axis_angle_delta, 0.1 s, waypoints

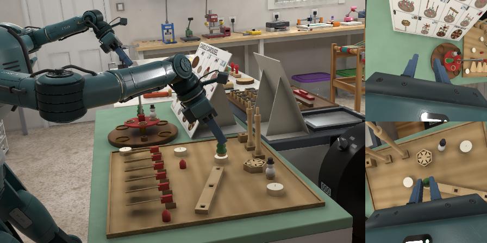R 636 -223 104, 47 0 -88, -1 -100 0, 17. L 430 379 226, 54 -24 -81, -13 -97 20, 38. Base. Camera 429 -1167 450, 12 95 -29, 99 -14 -8

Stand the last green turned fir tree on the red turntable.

right position: -4.8 8.8 2.0; rotation: 0.27 -0.32 0.91 0.9; gripper: 0.8
left position: 0.0 -0.1 0.0
base: 0.0 -0.1 0.0
